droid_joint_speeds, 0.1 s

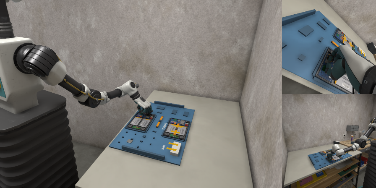R joints 37 0 45 -38 -77 86, 575 -331 16, 0 0 -100, 20 -98 0, 2, tips 18 35 106, 18 58 108, 7 45 63, -10 43 56, -22 42 51. Torso joints 458. Base. Camera -434 -900 682, 79 47 -40, 51 -86 0

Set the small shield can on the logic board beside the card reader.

[0.00, 0.00, 0.00, 0.00, 0.00, 0.00, 1.00, 0.000, 0.000, 0.000, 0.000, 0.000, 0.000, 0.000, 0.000, 0.000, 0.000, 0.000, 0.000, 0.000, 0.000, 0.000, 0.000, 0.000, 0.000, 0.00]
